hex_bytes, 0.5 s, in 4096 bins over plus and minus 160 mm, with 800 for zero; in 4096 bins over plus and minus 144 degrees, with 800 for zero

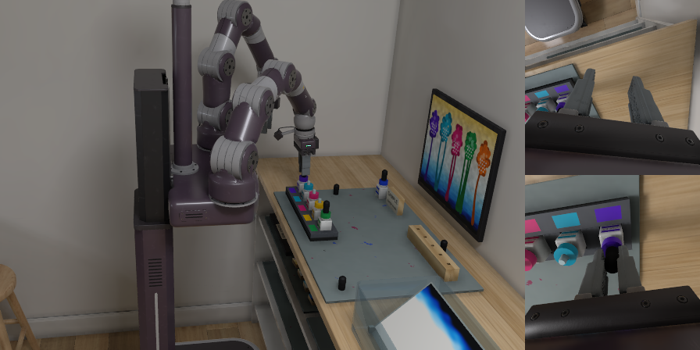R 175 787 1882, 7 100 2, -22 0 97, 18. L 39 693 2037, 0 100 0, 28 0 96, 46. Base. Camera 898, 2 40 92, 100 -4 0

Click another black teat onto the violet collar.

80D80487E800800800FE880B7F37F980080080081C800800800
